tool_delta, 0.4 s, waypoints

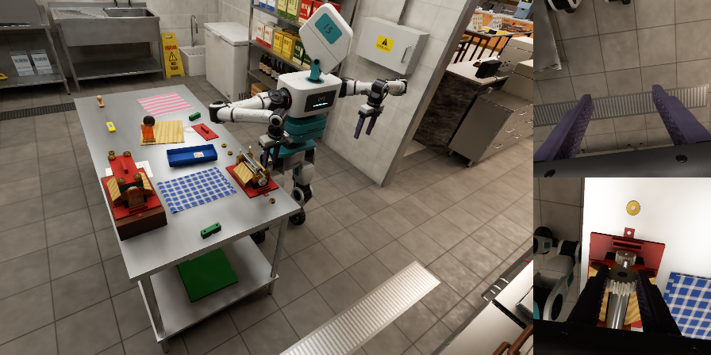R 94 814 1100, -4 99 12, -84 3 -55, 37. L 579 740 1320, 0 100 1, 83 0 55, 80. Base. Camera 1005, 6 63 77, 99 -10 0

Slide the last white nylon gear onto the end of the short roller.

R502502511500500501464 L501500499500500501500 B503500500
